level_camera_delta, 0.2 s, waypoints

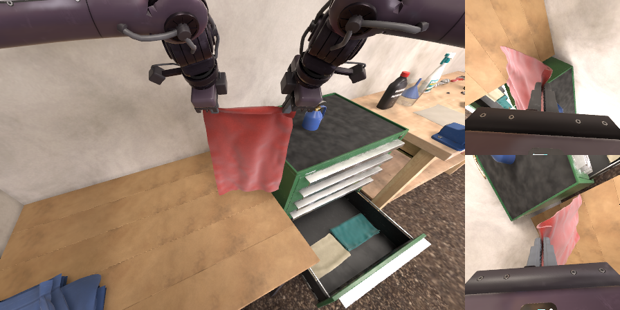R 147 237 439, -8 85 51, 0 51 -86, 4. L -49 236 437, 10 85 52, 0 -52 85, 4. Base. Head 0 43. Camera 1476, 0 69 73, 100 0 0

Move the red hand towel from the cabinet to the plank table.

R500500500500500500498 L500500500500500500496 B500500500
